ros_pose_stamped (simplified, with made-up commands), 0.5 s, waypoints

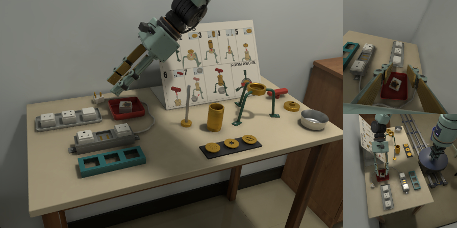R 869 481 118, 12 69 -72, 99 -4 12, 56. Camera -90 677 589, 79 -33 -52, -36 -93 4
pose: {position: {x: 0.8689, y: 0.4806, z: 0.1182}, orientation: {x: -0.653, y: -0.658, z: -0.306, w: 0.217}}
gripper: {position: 0.0557}

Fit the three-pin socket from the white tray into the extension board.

pose: {position: {x: 0.8683, y: 0.5416, z: 0.1399}, orientation: {x: -0.427, y: -0.847, z: -0.260, w: 0.180}}
gripper: {position: 0.0587}
